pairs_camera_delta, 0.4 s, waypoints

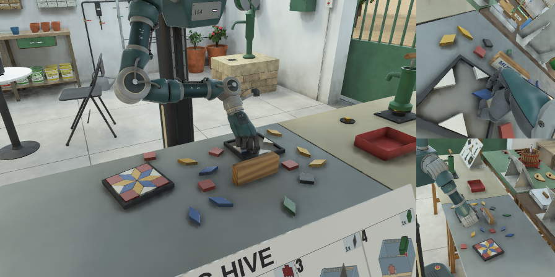R 135 43 1027, 4 87 48, 44 42 -79, 18, tips 17 23 107, 17 70 108, 6 43 68, -10 42 59, -22 41 54. Base. Camera 1312, -3 -89 -45

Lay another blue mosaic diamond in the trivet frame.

position x=-6 y=-34 z=-28 rotation rx=-0.3 ry=-4.1 rz=-1.9 grip=+3 thumb thumb_x=-1 thumb_y=-2 thumb_z=-1 index index_x=-1 index_y=+2 index_z=-1 middle middle_x=+0 middle_y=+0 middle_z=+5 ring ring_x=+0 ring_y=-1 ring_z=+5 little little_x=+0 little_y=-1 little_z=+4 | base forward=+0 left=+0 turn_left=+0.0
